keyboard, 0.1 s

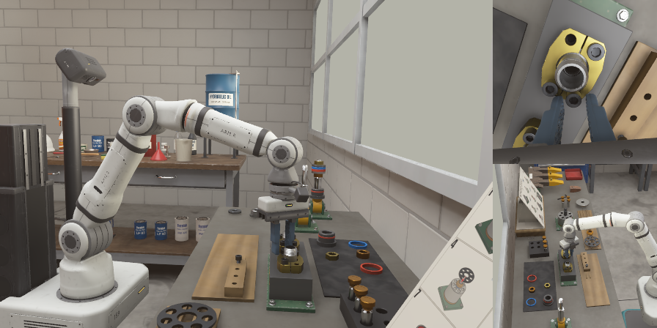R 90 305 854, 0 100 0, -91 0 -42, 24. Base. Camera 397, 0 13 99, 100 -2 0

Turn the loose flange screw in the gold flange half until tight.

> a2 s2 q12 z6
